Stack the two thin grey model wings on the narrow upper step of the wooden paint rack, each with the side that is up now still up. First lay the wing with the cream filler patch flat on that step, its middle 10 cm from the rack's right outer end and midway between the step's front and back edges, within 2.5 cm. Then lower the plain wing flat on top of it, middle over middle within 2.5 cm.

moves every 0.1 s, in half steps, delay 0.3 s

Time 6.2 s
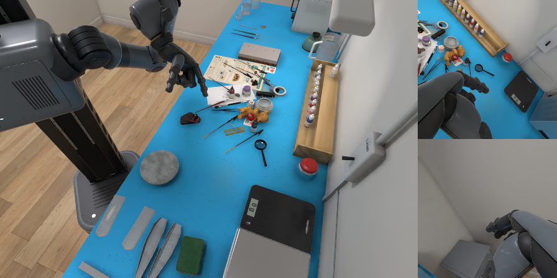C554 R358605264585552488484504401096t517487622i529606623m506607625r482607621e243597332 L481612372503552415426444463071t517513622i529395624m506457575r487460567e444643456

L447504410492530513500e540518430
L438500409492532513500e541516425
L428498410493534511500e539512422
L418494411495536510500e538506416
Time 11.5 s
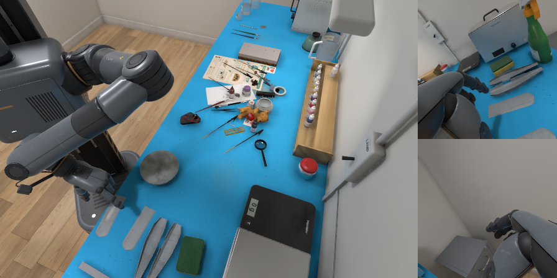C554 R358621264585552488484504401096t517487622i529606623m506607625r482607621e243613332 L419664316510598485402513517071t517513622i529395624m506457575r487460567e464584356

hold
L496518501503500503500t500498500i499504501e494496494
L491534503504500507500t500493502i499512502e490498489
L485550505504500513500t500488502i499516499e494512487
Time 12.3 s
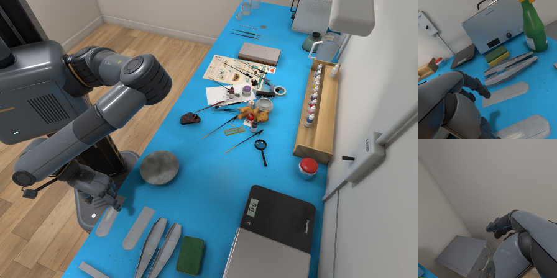C554 R358621264585552488484504401096t517487622i529606623m506607625r482607621e243614332 L417673318503599488402506518055t517505624i528410624m506457575r487460567e463586355

L491530503503502509500t500493490i500503495
L496514501t500489485
Lt500491494i500503498m500500499r500500499
L500500500t500492503i499510497m500500497r500500498
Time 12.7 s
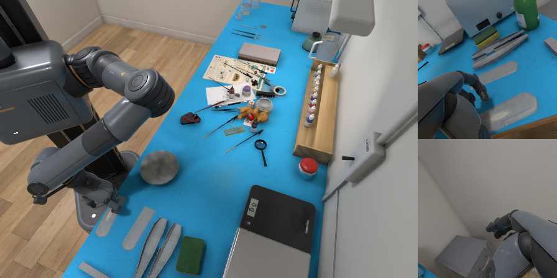C554 R358621264585552488484504401096t517487622i529606623m506607625r482607621e243614332 L413684319494599492402495518040t517495622i527421612m506457575r487460567e463593352

Lt500501499i500500499m500499500r500499500
Lt500498497i500502499m500499500r500499500
L498502501t500501493i500495501m500500501r500500501
L498506501
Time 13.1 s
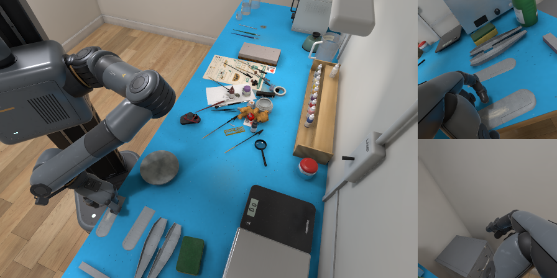C554 R358621264585552488484504401096t517487622i529606623m506607625r482607621e243614332 L413685319492599493402493518025t517483615i526428608m506456573r487460566e464595353

L498508501
L498508501t500501499
L498508501498500501500
L497508499
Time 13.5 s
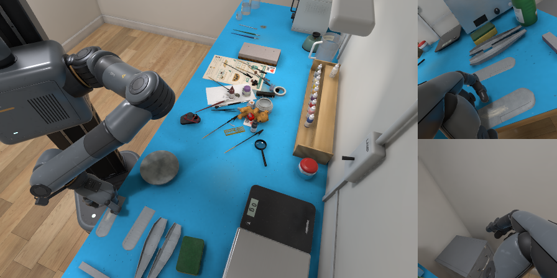C554 R358621264585552488484504401096t517487622i529606623m506607625r482607621e243614332 L412686319492599493402494518028t517484608i527424609m506456574r487460567e463595352

L497508499
L498508501
L498508501
L498510501
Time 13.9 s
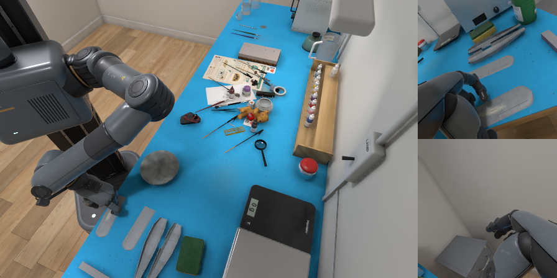C554 R358621264585552488484504401096t517487622i529606623m506607625r482607621e243614332 L412688319492599492402493518028t517484608i527423609m506456574r487460567e463596351

L501512502
L501512502
L500512500
L499512498
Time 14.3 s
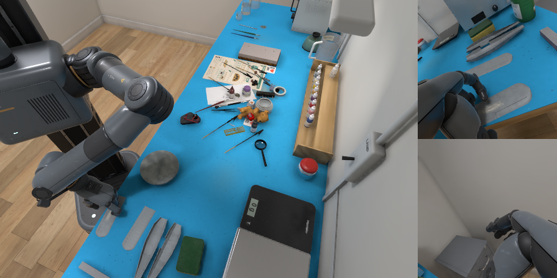C554 R358621264585552488484504401096t517487622i529606623m506607625r482607621e243614332 L411690319492599492402493518028t517484608i527423609m506456574r487460567e462597350

L500500500
hold
hold
hold
